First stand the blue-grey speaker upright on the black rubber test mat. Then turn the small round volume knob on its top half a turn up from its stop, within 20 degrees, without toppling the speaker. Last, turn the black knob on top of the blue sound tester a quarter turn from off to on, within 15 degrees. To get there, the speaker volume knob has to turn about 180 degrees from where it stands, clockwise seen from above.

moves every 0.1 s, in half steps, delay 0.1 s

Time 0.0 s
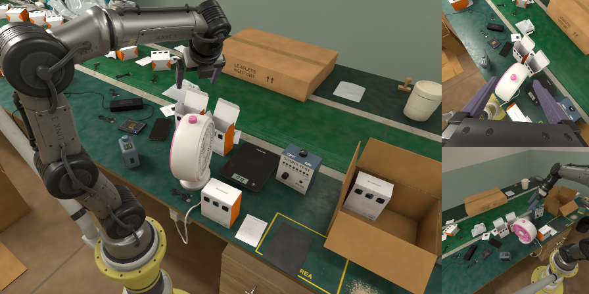C543 R487597416483582555595499531080e442543335

hold
R492506502503490495500
R479516506507474486500
R461528510512458474500
R450538514517442464500
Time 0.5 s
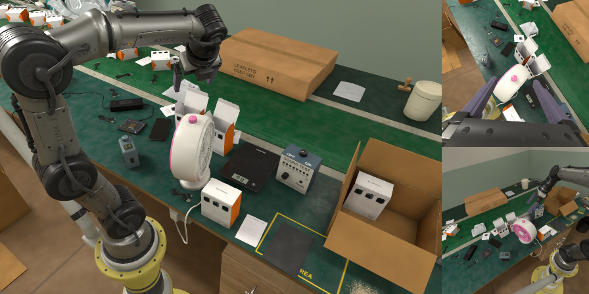C543 R483600417482581555590491543080e442544334

R442544516522432459500
R438546517523430456500
R438548515523430456500
R440548514523428456500
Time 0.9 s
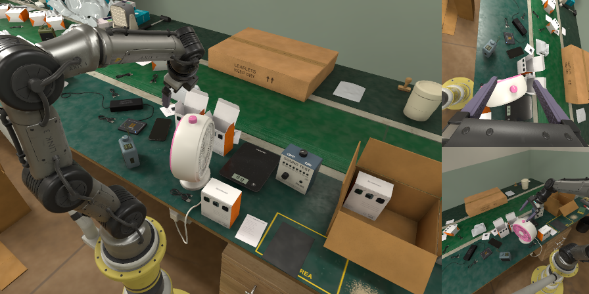C543 R469611421478578558544454578080e440546328

R440546514525428454500
R438546515525430454500
R438546517527432455500
R438548517527432455500
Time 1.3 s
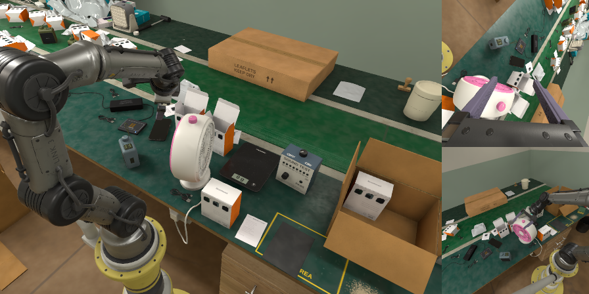C543 R457620425474576559489437577080e441547327

R440550516529432453500
R440550516529432453500
R442554516528434451500
R445556517528434449500
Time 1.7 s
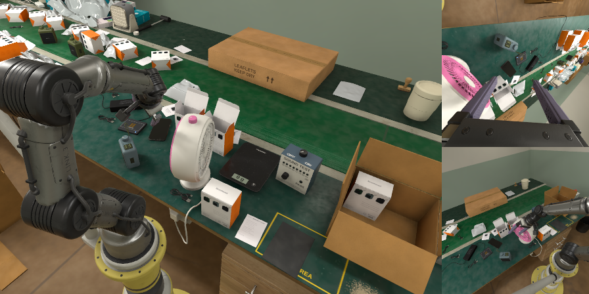C543 R442633429470574561429441537080e446552328

R447560518527434447500
R449564518529436447500
R451568519529438447500
R456572520527438445500
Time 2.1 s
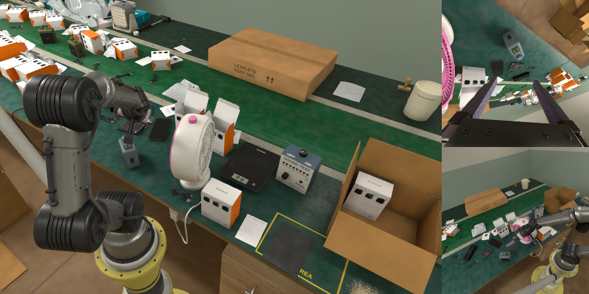C543 R432645432471573562405468493080e448558332

R458580522521448455500
R463590523515464471500
R472584520509480487500e497568536
R484566517503492497500e494538541
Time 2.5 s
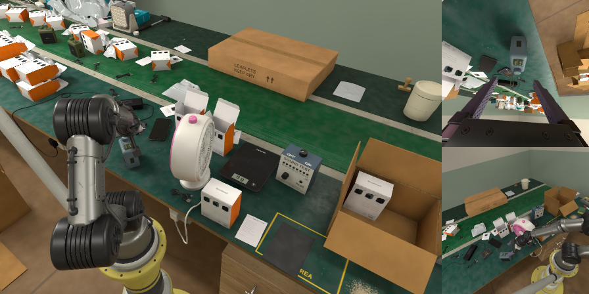C543 R424664437471573561409499458080e449572340

R492542510500498500500e495514536
R497518505e498504517
Re499500504
hold
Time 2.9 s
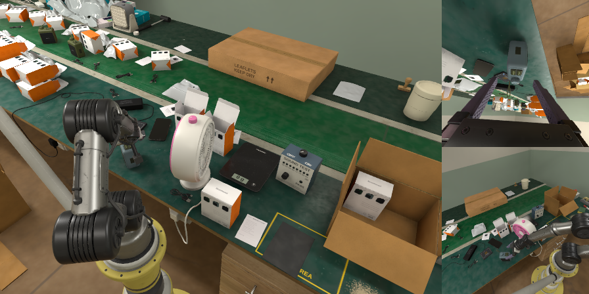C543 R422671439470573561410500457080e448577346

hold
R496518507e497504521
R490538515500498500493e492508546
R487550520e489514559
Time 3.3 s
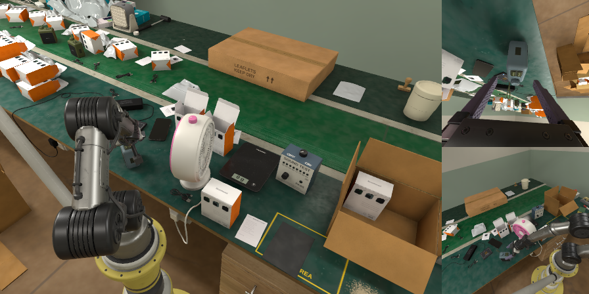C543 R421674440470573561410500457080e448577348

R488554524e488520563
R490556523502500499493e488524561
R491550521e490524555
R492540517e491522542
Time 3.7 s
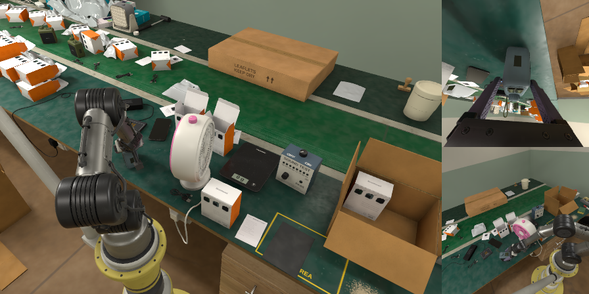C543 R419686445470573561410500456066e445581362

R496520507
hold
R500498500
R500500500500500500460
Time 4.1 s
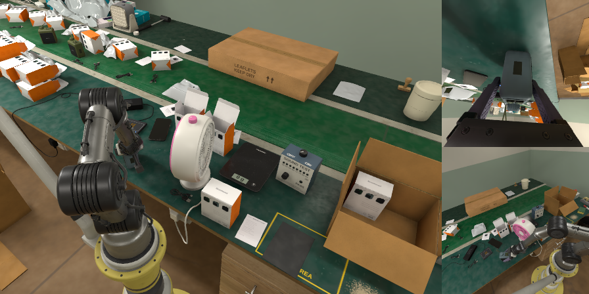C543 R418690447470573561410500456066e444584367

R500500500500500500460
R500500500500500500460
R500500500500500500490
R500500500500500500490
R500500500500500500490
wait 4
R500474500
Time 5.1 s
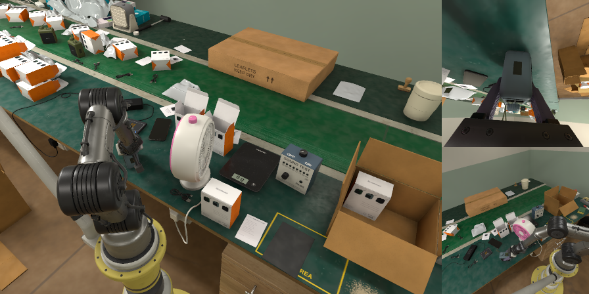C543 R418690447470573561410500456050e444584367

R500444500
R499410504e503424489
R501392502
R502382499
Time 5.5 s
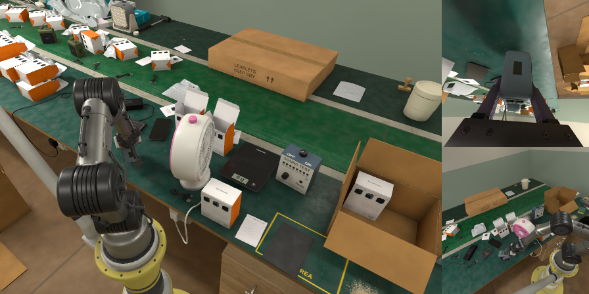C543 R418679446470573561410500456050e444575365

R506382498e507412465
R510398499500502500500e509430464
R515418500500504500500
R516428500500506500500
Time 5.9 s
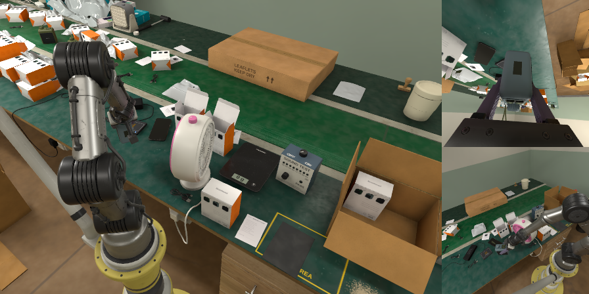C543 R420653446471573561410500457050e446553357

R518432497500506500500
R524436496501508502500
R528440497501508502500
R528442497500508500500
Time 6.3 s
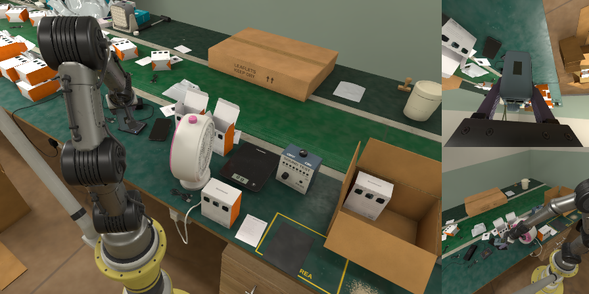C543 R424639445474573563408500462050e447543351

R534442495500510500500
R547438491502516499500
R561436488502518499500
R577440485500524500500
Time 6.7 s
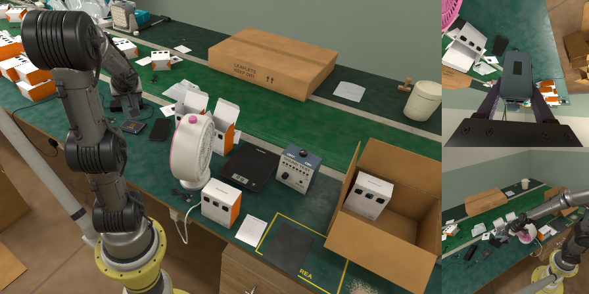C543 R433626443480573565405500470050e449541339

R599446482500532500500
R617454474500538500500
R627466472500540500500
R630478469501542498500
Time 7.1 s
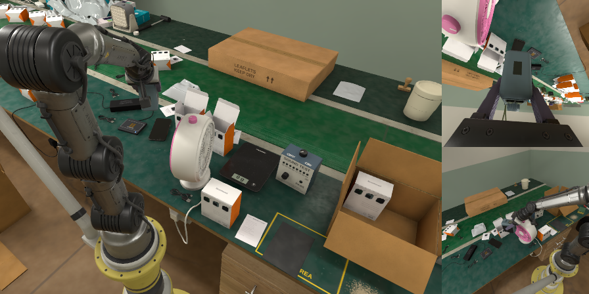C543 R452616439493573568401499490050e447542330

R631486465501544498500
R630490459500546500500
R628492451500546500500
R626490443499546498500
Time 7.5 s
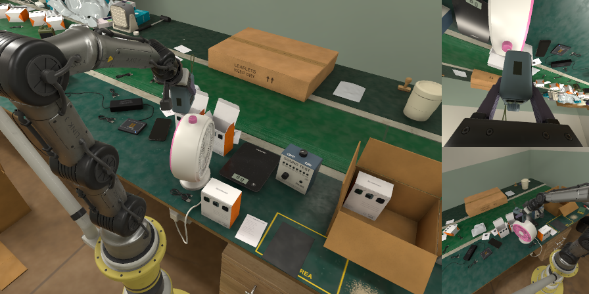C543 R480613431514573567402499522050e442542326

R622490436499546498500
R618492429499546498500
R613494422499546498500
R609494414500544500500
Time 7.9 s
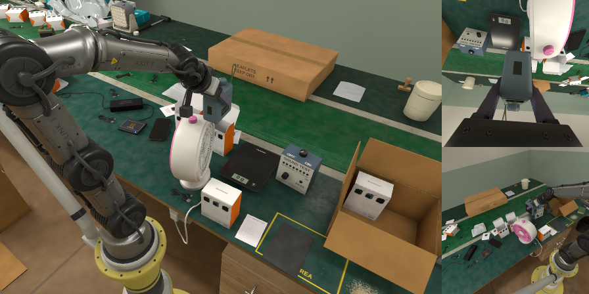C543 R506611417536573558415500553050e438542328

R604494410500544500500
R598496403499544498500
R593498398499544498500
R588506397499544498500
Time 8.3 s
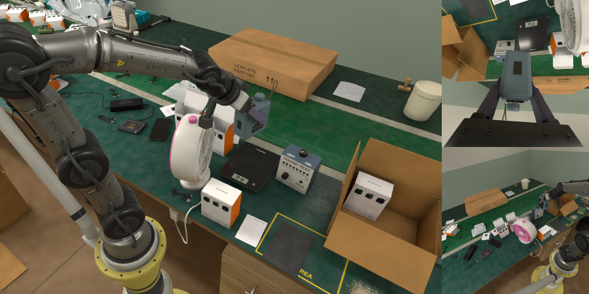C543 R530610394554573541440500580050e437542334

R584522398499542498500
R579542402500538500500
R571564410500534500500
R559580426499528498500
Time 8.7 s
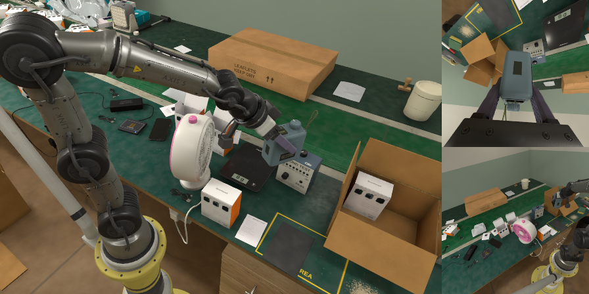C543 R548617373564573524466499594050e446541339

R545588442499522498500
R534586456500516500500
R521564471498510501500
R512542482500506500500e530516504
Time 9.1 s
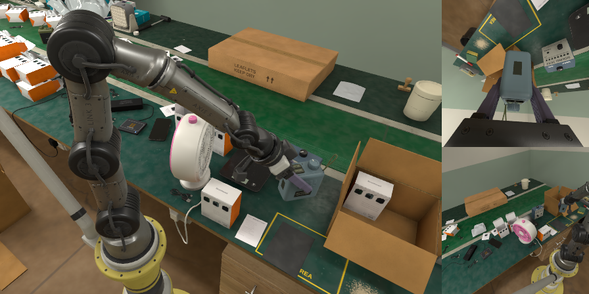C543 R557635361567573514480500598050e461542342

R506530490e519514501
R504528493e519510503
R504526493500502500500
R504526493
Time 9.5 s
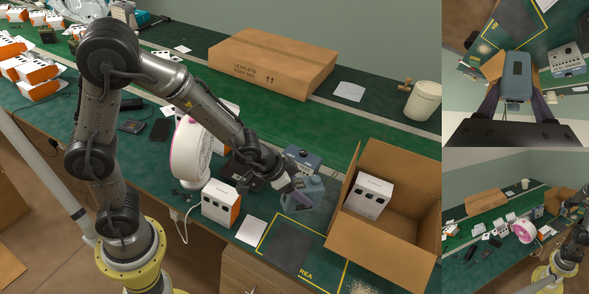C543 R558642359567573512482500598050e466545343

R504526493
R504528493500502500500
R504534493
R506566490500502500500
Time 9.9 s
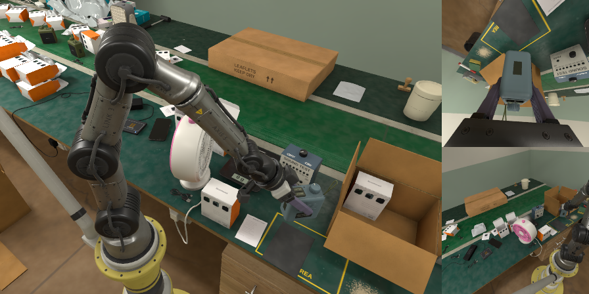C543 R559647358567573511484500599050e470546344

R508604490500504500500
R506618492
R502612493
R501592496
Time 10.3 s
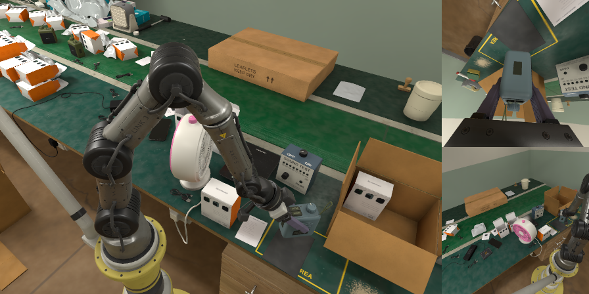C543 R560667356567573510486500599050e488555346

R499570498
R500538500
hold
hold
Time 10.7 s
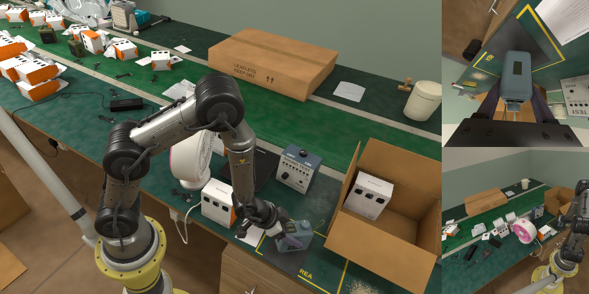C543 R561683356567573510486500599050e502566347

hold
hold
R500510500
R501524502
R501530502
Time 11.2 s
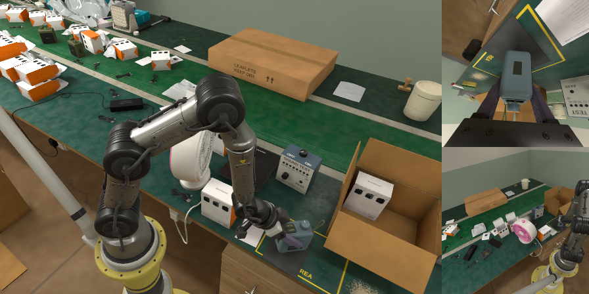C543 R561685356567574510486500599050e504568348

R500526500500500500515
R500516500
hold
R498502501500500500500
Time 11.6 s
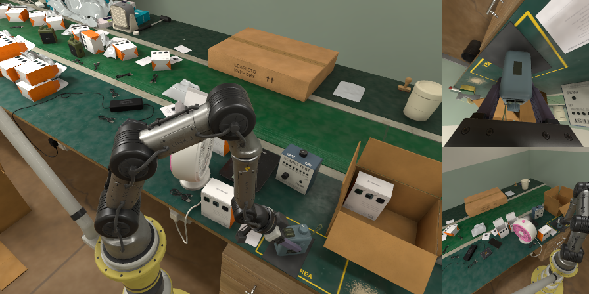C543 R561689356568573510486500599050e507571348

hold
hold
R500502500
hold
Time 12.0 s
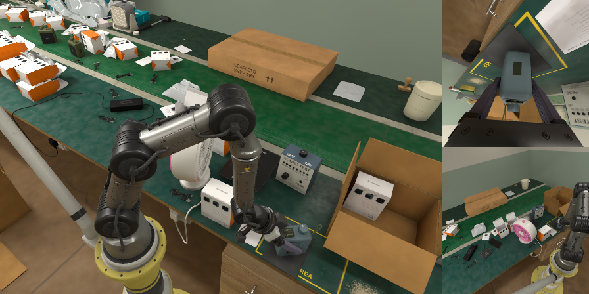C543 R561689356568573510486500599065e507571348

hold
hold
R502484499500500508500
R502470499496500518500
R502462499494500531500
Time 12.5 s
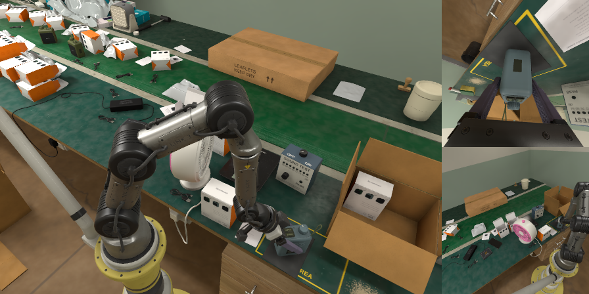C543 R561687356564576509486500599065e506570348

R502460501493500543500
R504456501493500550500
R502456501491498552492
R504458501491498552500
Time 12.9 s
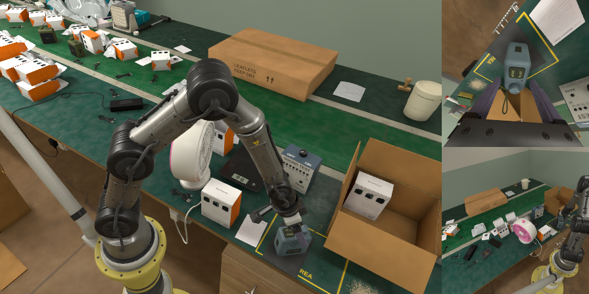C543 R562678356537593505485500599065e499560347

R506460500493500550485
R506468500493500541500
R504476501496500530500
R502488501498500517500
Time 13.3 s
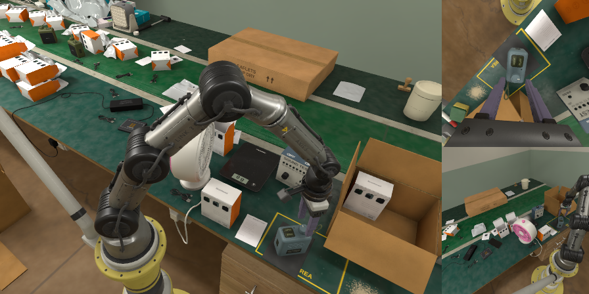C543 R564670356505600500484500599044e504561348

R500496500
hold
hold
R500508500
R500518500500500500494
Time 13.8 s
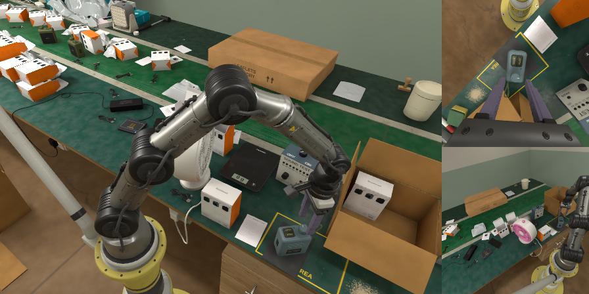C543 R564669357500600500485500599044e506563348

R500526500
R500528500500498500489
R500524500
R500518500
